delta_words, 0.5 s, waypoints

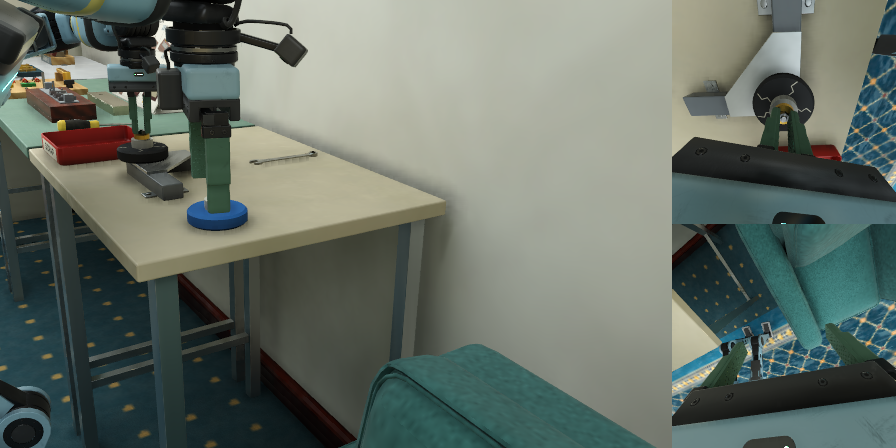R -124 194 635, 0 100 0, 32 0 -95, 110. L -380 280 1279, -1 100 0, -94 -1 -34, 12. Base. Camera 380, 1 35 94, 100 -3 0

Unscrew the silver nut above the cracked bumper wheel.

R right 0 L right 1 away 1 tipright 1 open 15 B500500500
